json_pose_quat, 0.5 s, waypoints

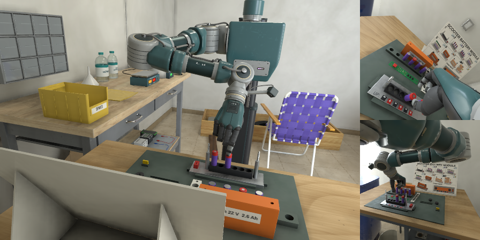R 437 -7 926, 1 -6 -100, 100 -3 1, 20, tips 15 22 124, 16 71 126, 6 44 74, -10 40 66, -21 39 60. Base. Camera 1101 28 1250, -90 -26 -35, -29 96 4
{"arm": {"position": [0.437, -0.007, 0.926], "rotation": [0.024, 0.717, 0.696, -0.018], "gripper": 0.020, "thumb": [0.015, 0.022, 0.124], "index": [0.016, 0.071, 0.126], "middle": [0.006, 0.044, 0.074], "ring": [-0.010, 0.040, 0.066], "little": [-0.021, 0.039, 0.060]}, "base": [0.000, 0.000, 0.000]}

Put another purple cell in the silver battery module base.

{"arm": {"position": [0.535, 0.027, 0.944], "rotation": [-0.012, 0.867, 0.486, 0.111]}}
